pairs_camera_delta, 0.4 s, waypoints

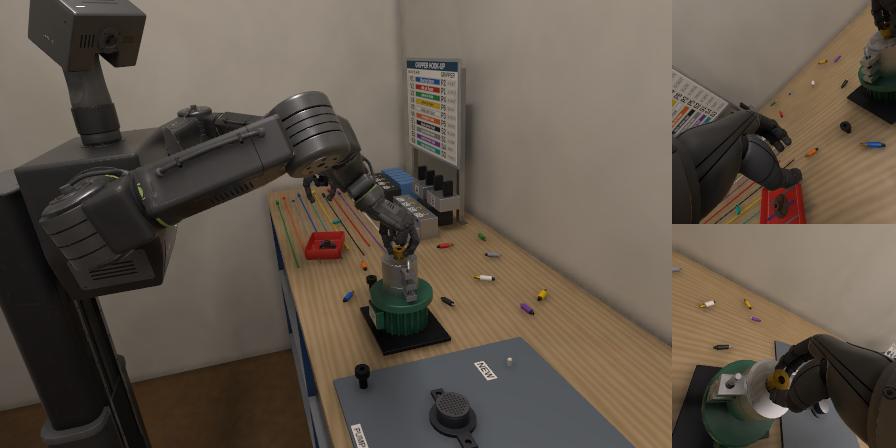R 133 54 943, 10 92 37, 94 4 -34, 20, tips 11 23 104, 20 56 105, 5 55 105, -9 35 48, -18 34 43. L -39 -68 1160, 9 92 37, -97 17 -17, 32, tips 12 -17 104, 20 -61 105, 5 -62 105, -8 -34 56, -18 -33 50. Base. Camera 604, -9 -92 -37

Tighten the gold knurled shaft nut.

R: position x=+1 y=+0 z=+0 rotation rx=-0.2 ry=+0.9 rz=+0.4 grip=-15 thumb thumb_x=+6 thumb_y=+18 thumb_z=-6 index index_x=-1 index_y=-8 index_z=-2 middle middle_x=-1 middle_y=-8 middle_z=-3 ring ring_x=+0 ring_y=+1 ring_z=-1 little little_x=+0 little_y=+1 little_z=-1 | L: position x=+1 y=+0 z=-1 thumb thumb_x=+0 thumb_y=+0 thumb_z=+0 index index_x=+0 index_y=+1 index_z=+0 middle middle_x=+0 middle_y=-1 middle_z=+0 little little_x=-1 little_y=+0 little_z=+0 | base forward=+0 left=+0 turn_left=+0.0
